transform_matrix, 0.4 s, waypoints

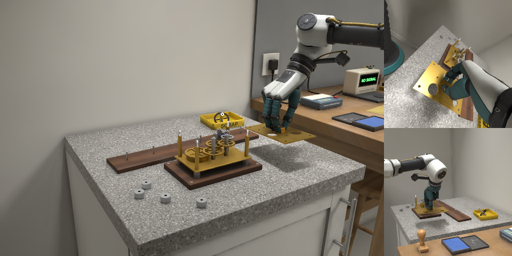R 391 -511 956, 0 0 -100, 53 85 0, 9, tips 16 37 123, 23 61 125, 6 61 124, -10 43 56, -22 42 50. Base. Camera 200 306 1227, 45 -83 -32, -88 -48 0
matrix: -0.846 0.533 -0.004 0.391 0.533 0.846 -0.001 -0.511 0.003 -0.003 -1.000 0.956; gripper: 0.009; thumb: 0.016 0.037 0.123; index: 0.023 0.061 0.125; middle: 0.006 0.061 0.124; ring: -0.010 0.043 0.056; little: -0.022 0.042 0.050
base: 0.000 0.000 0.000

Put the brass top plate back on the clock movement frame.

matrix: -0.774 0.634 0.002 0.401 0.634 0.774 -0.002 -0.499 -0.003 0.000 -1.000 1.008; gripper: 0.000; thumb: 0.018 0.057 0.115; index: 0.021 0.051 0.121; middle: 0.005 0.050 0.119; little: -0.021 0.041 0.051
